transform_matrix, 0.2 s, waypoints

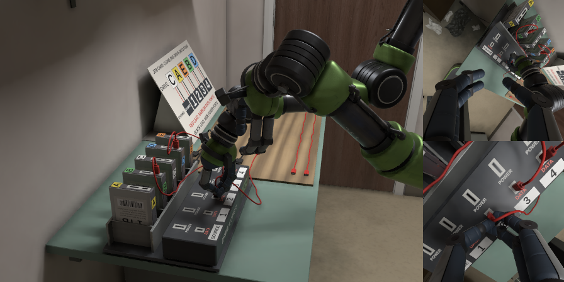R 564 52 97, 5 -20 -98, -66 -74 11, 0, tips 0 -6 142, 12 7 147, -12 -7 142. L 466 223 324, 27 -27 -93, 52 -77 37, 31, tips 0 25 146, 12 -24 147, -12 -24 147. Base. Camera 315 998 690, 24 -87 -43, -96 -26 -2
right matrix: 0.745 -0.665 0.054 0.564 -0.645 -0.739 -0.197 0.052 0.171 0.112 -0.979 0.097; gripper: 0.000; thumb: 0.000 -0.006 0.142; index: 0.012 0.007 0.147; middle: -0.012 -0.007 0.142
left matrix: 0.811 0.520 0.268 0.466 0.581 -0.768 -0.268 0.223 0.067 0.373 -0.925 0.324; gripper: 0.031; thumb: 0.000 0.025 0.146; index: 0.012 -0.024 0.147; middle: -0.012 -0.024 0.147
base: 0.000 0.000 0.000

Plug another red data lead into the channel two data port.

right matrix: 0.745 -0.666 0.052 0.564 -0.646 -0.738 -0.198 0.053 0.170 0.114 -0.979 0.094; thumb: 0.000 0.025 0.119; index: 0.012 -0.025 0.127; middle: -0.012 -0.025 0.128
left matrix: 0.811 0.520 0.268 0.466 0.581 -0.769 -0.267 0.223 0.067 0.373 -0.926 0.324
